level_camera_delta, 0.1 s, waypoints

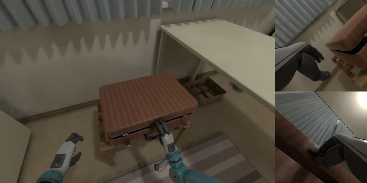R 102 544 277, -32 14 94, -4 -99 14, 3, tips 16 39 123, 21 56 124, 4 57 124. L -242 507 157, -3 87 49, 5 50 -87, 42, tips 15 -18 124, 21 -75 126, 4 -75 126. Base. Head -14 47. Camera 1089, 0 73 68, 100 0 0

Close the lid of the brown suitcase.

R500507503501501500497t502516493i499489496m500496498 L500501500500500500501t500500500i500499500m500498500 B500500500 E500500
